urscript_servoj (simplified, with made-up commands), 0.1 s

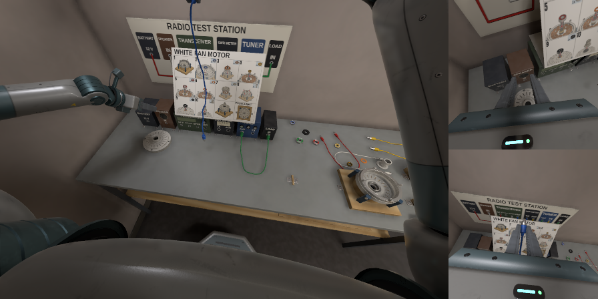R joints 121 -9 -83 74 -112 95 81, 676 185 583, 76 -2 -64, -2 -100 0, 15. L joints 107 77 -121 114 -120 40 42, 649 458 200, 65 -11 -75, -18 -98 0, 37. Torso joints 748. Base. Camera 127 15 664, 58 9 -81, 15 -99 0
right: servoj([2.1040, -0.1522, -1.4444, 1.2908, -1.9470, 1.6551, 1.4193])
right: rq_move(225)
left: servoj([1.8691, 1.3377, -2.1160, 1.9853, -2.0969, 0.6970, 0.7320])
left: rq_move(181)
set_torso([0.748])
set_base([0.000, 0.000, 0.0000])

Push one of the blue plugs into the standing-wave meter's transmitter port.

right: servoj([2.0482, -0.1909, -1.4796, 1.3016, -1.9867, 1.6195, 1.4719])
right: rq_move(255)
